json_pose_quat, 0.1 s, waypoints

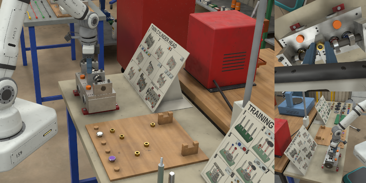R 143 454 151, 0 0 -100, -51 86 0, 21. Base. Camera 1043 -884 871, -40 80 -46, 89 46 2
{"arm": {"position": [0.143, 0.454, 0.151], "rotation": [0.002, 0.264, -0.965, -0.001], "gripper": 0.021}, "base": [0.000, 0.000, 0.000]}

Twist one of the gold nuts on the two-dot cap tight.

{"arm": {"position": [0.143, 0.455, 0.151], "rotation": [0.002, 0.263, -0.965, -0.001], "gripper": 0.000}}
